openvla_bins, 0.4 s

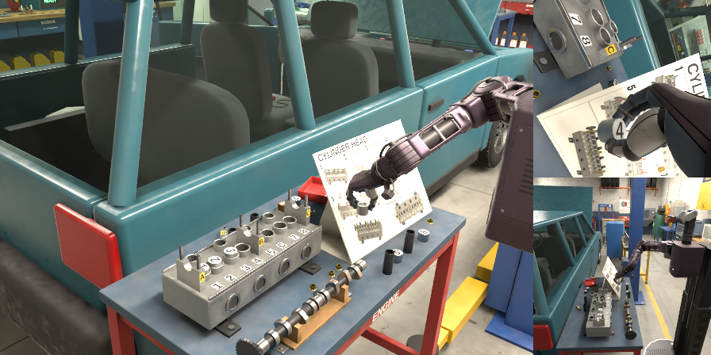R 243 69 1322, 17 72 68, -87 -22 45, 23, tips 13 20 104, 20 56 105, 5 55 105, -8 35 48, -18 35 43. Base. Camera 1559, 2 -91 -41

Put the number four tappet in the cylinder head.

67 117 88 128 118 123 26 128 128 128 128 128 128 128 128 128 128 128 128 128 128 128 128 128 128
